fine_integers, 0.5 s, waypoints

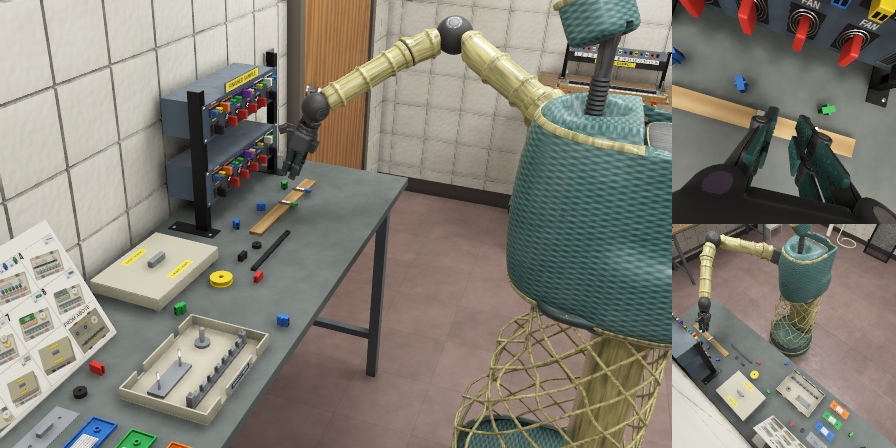R 901 -199 993, 34 0 -94, 1 -100 0, 25. Base. Camera 84 1638 1851, 30 -83 -46, -93 -35 4
90061,-19927,99314,-30913,-165,-5448,2497,0,0,0

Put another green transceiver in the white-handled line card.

84426,-15789,94476,-30925,-131,-5340,2500,0,0,0
